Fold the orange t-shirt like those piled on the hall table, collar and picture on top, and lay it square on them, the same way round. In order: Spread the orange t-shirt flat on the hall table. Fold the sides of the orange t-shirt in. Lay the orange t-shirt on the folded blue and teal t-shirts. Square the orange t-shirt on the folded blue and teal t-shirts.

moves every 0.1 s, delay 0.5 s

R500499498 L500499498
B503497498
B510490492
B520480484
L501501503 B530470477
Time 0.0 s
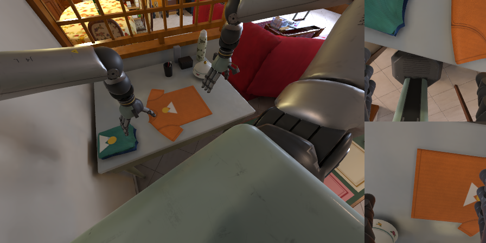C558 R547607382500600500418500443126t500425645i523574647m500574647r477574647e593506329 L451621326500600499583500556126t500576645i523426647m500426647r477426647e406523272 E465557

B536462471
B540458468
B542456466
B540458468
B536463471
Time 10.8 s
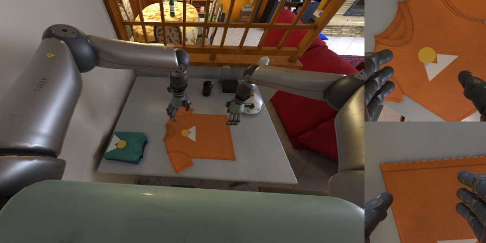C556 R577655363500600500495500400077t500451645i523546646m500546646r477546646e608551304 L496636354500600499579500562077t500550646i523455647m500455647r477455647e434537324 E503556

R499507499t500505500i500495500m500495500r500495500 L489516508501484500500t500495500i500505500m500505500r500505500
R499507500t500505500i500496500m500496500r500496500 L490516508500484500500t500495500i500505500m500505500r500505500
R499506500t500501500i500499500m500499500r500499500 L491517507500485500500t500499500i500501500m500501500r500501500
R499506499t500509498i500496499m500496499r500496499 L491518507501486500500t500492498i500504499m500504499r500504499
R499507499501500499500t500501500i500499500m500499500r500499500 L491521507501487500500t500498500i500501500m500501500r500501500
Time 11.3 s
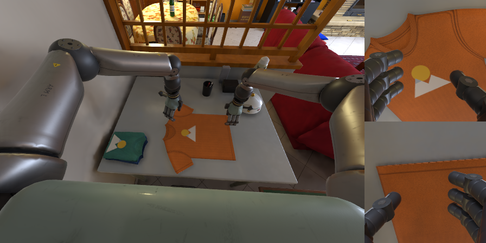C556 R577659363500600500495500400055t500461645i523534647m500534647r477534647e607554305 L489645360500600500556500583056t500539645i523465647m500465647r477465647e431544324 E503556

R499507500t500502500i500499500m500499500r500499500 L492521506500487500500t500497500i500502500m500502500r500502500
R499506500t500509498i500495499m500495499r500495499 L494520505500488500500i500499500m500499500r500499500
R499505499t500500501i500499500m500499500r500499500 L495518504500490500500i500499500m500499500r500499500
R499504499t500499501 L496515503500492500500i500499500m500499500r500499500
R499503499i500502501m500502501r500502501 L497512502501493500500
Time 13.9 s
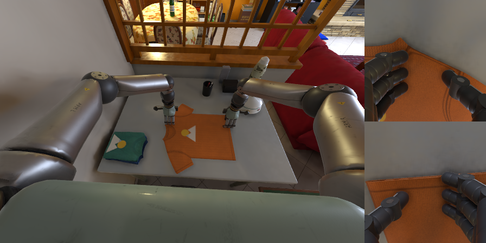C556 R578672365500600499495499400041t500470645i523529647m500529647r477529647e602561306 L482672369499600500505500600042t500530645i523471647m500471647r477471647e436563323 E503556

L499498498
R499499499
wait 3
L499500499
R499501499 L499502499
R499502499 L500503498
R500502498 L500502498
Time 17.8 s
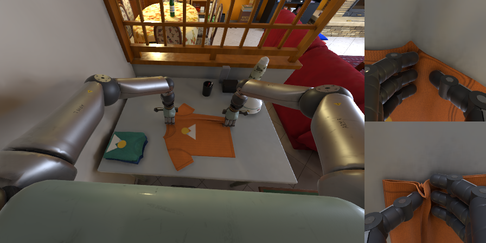C556 R578674366500600500495500400010t500487642i523515645m500515645r477514645e601563307 L482675370500600500505500600014t500515643i523483645m500483645r477483645e437566324 E503556

R500503498t500490501i500508501m500508501r500507501 Lt500508502i500494502m500494502r500494502
Rt500491501i500508501m500507501r500506501 L499503498t500508502i500493502m500493502r500493502
Rt500492501i500507501r500505501 Lt500508502m500492502r500493502
R500503497i500506502m500505501 Lt500509502i500492502m500492502r500493502
R500502497t500495502i500505502r500504501 L499503497t500508501m500492502r500493502
Rt500501500i500501501m500500501r500500501 Li500493501
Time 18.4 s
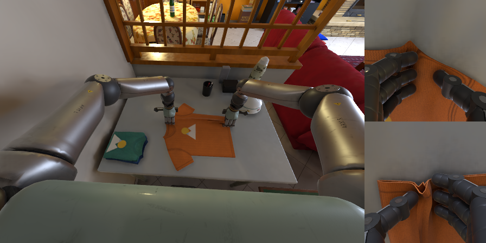C556 R578674366500600500495500400022t500480644i523518646m500520646r477520646e601562307 L482675370500600500505500600020t500520644i523482646m500482645r477482645e437566324 E503556

R500503498t500509498i500497499m500495499r500495499 L499503497i500493501
Rt500515495i500493498m500492498r500492498 Lm500494501r500494501
Rt500522492i500489497m500488497r500488497 L499503497t500496500i500502500m500501500r500501500
Rt500519492i500489497m500489497r500489497 Lt500490497i500505499m500505499r500505499
Rt500510497i500493499m500493499r500493499 Lt500479493i500511497m500511497r500511497
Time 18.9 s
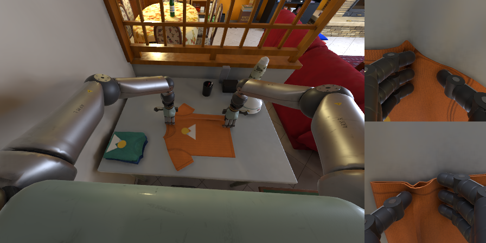C556 R578673366500600500495500400034t500473645i523524646m500525646r477524647e602562307 L482675370500600500505500600031t500526645i523478647m500478646r477478646e437565323 E503556

Rt500500502i500498501m500497501r500498501 L499502498t500472487i500516495m500516495r500516495
R500501499t500495504i500501502m500499501r500501501 Lt500480492i500512497m500512497r500512497
R500502499t500495504r500501501 L499501499t500493498i500506499m500506499r500506499
Rt500495503i500502502m500500501r500501501 L499501499t500503504i500500502m500503501r500500502
Rt500495503r500502502 L499502499t500505504i500498502m500502501r500499502
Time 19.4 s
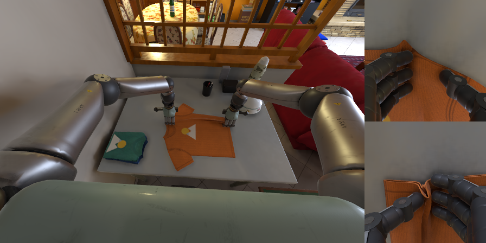C556 R578674365500600499495499400002t500494638i523513643m500513644r477512644e601563307 L482675369500600500505500600027t500523644i523478646m500479646r477479646e437565323 E503556

R500503498m500501501 Lt500506504i500497502m500501501
Rm500501501 Lt500505503m500500501
Rt500497501i500503501 Lt500504502m500499501r500497501
Rt500495501i500504501m500503501r500504501 Lt500506502i500495501m500497501r500494502
Rt500493501i500506501m500505501r500507501 L499503499t500508502i500493502m500494502r500491502
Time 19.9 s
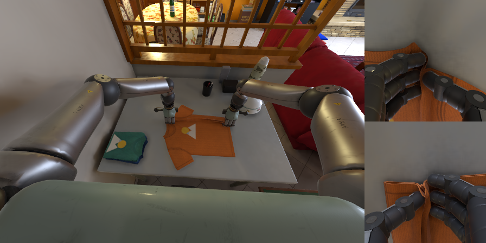C556 R578674366500600500495500400006t500489642i523512644m500513645r477512645e601563307 L482675369500600500505500600001t500507639i523490644m500488644r477491644e437566323 E503556

R500503498t500493502i500507502m500506502 Lt500508502i500492502m500493502r500491502
Rt500493501i500507502m500506501r500507501 Lt500507502i500493502m500493502r500491502
Rt500494502i500507503m500506502r500506502 L499503498t500507502i500493502m500492502r500492502
R500503498t500498501i500503502m500502501r500502501 Lt500500501i500499501m500498501r500497501
Rt500502500i500501501m500500501r500500501 Lt500495499i500502500m500502501r500501501
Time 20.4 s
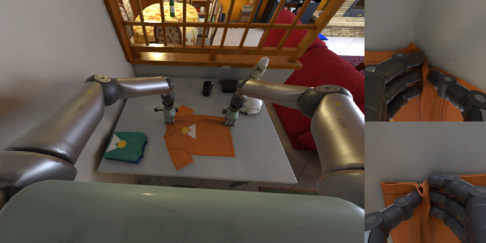C556 R578674366500600500495500400010t500486643i523513645m500513645r477512645e601563307 L482675370500600500505500600008t500514643i523488645m500488645r477489645e437566324 E503556

R500503497t500509497i500498499m500496499r500496499 L499503497t500489497i500505499m500505500r500504500
Rt500514495i500495498m500493498r500494498 Lt500487495i500506498m500506499r500506499
R500502498t500519492i500492498m500490497r500491497 L499502499t500485494i500508498m500508498r500507498
Rt500515493i500492498m500491497r500492497 L499502500t500491497r500505499
R500502499t500515492i500491497m500490496r500491497 Lt500492497i500506499m500506498r500505499
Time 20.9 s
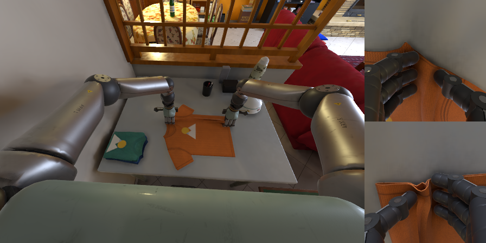C556 R578673366500600500495500400019t500481645i523516646m500517646r477518646e601562307 L482675370500600500505500600018t500519645i523484646m500483646r477484645e437565324 E503556

Rt500513494i500494498m500490497r500493498 L499502499t500494498i500503500m500506499
Rt500510496i500497500m500490498r500496500 Lt500496499i500501500r500503500
Rt500508496m500491498r500499500 Lt500499500i500499501m500504500r500501501
R500503499t500516491i500495499m500486496r500494498 L499503499t500491496i500503499m500509498r500505499
Rt500519489i500493497m500484495r500492497 Lt500481489i500508496m500514495r500511496
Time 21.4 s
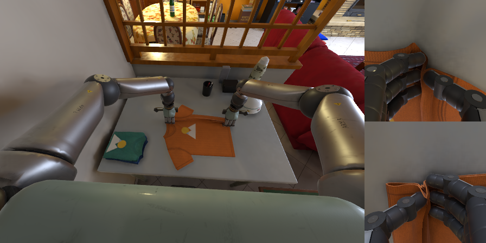C556 R578674365500600499495499400001t500493640i523509644m500512645r477510644e601562307 L482675369500600500505500600000t500506641i523492644m500488645r477491644e437566323 E503556

Rr500492497 L499503499t500479488i500510496m500516494r500512495
R500503498t500519488i500495498m500482494r500493497 Lt500479487
Lm500517494
Lm500518494r500509496
Lt500479487
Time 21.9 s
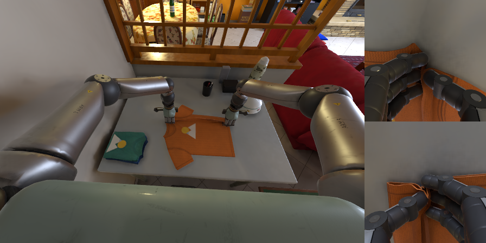C556 R578674366500600500495500400000t500495641i523502642m500513645r477504643e601563308 L482675370500600500505500600000t500506641i523497643m500488645r477494644e437566324 E503556

Rt500519489r500495498 Li500501500
hold
L499503498
Rt500519488i500499500m500480493r500495498
R500501497 L499501498r500509496
R500497497r500494498 L499496498
R501490498t500519488i500499500 L499490499m500519493
R501481499m500478492 L499482499i500501500m500521492r500509496
R500476499501500499500t500517489i500499500r500495497 L499476499i500502500
R500476497502500499500t500517489i500499500r500495497 L499476498501500500500t500485491m500523491
